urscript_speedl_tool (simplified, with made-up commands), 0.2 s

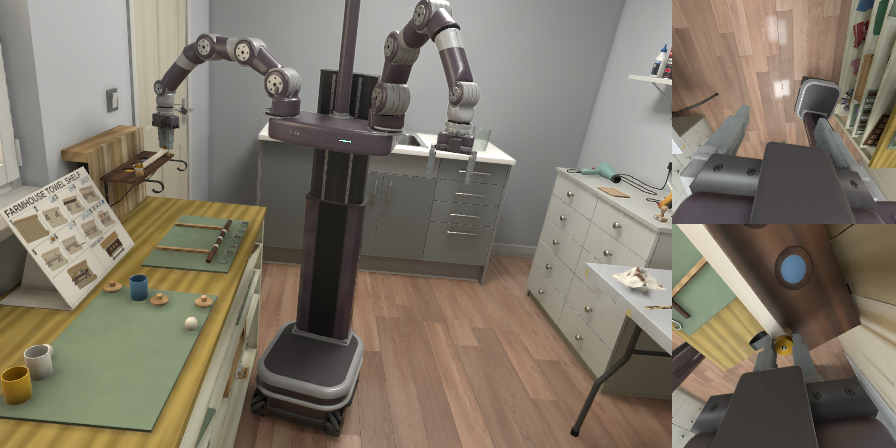R -636 479 1903, 0 100 -1, -92 0 39, 26. L 349 334 1289, 0 100 0, -97 0 25, 94. Base. Camera 739, 4 37 93, 99 -10 0

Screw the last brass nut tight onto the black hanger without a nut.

right: speedl(in_tool([0.002, 0.000, -0.001, -0.01, -0.01, 0.73]), a=5)
right: rq_move(204)
left: speedl(in_tool([0.000, 0.000, 0.000, 0.00, 0.00, 0.00]), a=5)
left: rq_move(0)
set_base([0.000, 0.000, 0.00])
